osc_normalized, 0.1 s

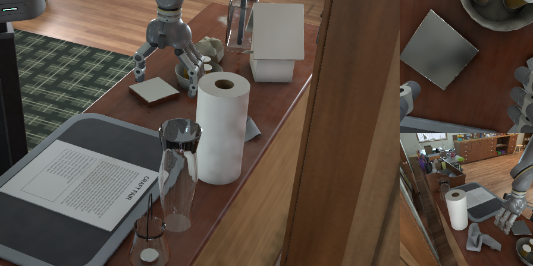R 295 455 81, 0 0 -100, 58 82 0, 126, tips 0 -76 176, 30 73 178, 0 73 178, -30 74 178. Camera 1683 -25 916, -76 32 -56, 35 93 5

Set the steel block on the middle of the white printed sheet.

[-0.040, -0.004, 0.008, 0.001, -0.002, -0.115, -0.66, 0.000, 0.000, 0.000, 0.000, 0.000, 0.000, 0.000, 0.000, 0.000, 0.000, 0.000, 0.000]
